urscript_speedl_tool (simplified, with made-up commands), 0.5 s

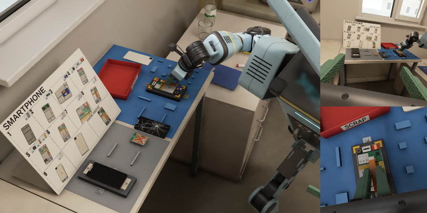R 31 1027 1175, -50 84 22, 42 1 91, 12. L 341 829 486, -77 7 64, 64 9 76, 110. Base. Camera 1081, 0 71 71, 100 1 0

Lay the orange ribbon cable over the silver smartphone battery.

right: speedl(in_tool([-0.011, 0.004, 0.011, 0.00, 0.00, 0.00]), a=5)
right: rq_move(232)
left: speedl(in_tool([0.000, 0.000, 0.000, 0.00, 0.00, 0.00]), a=5)
left: rq_move(0)
set_base([0.000, 0.000, 0.000])
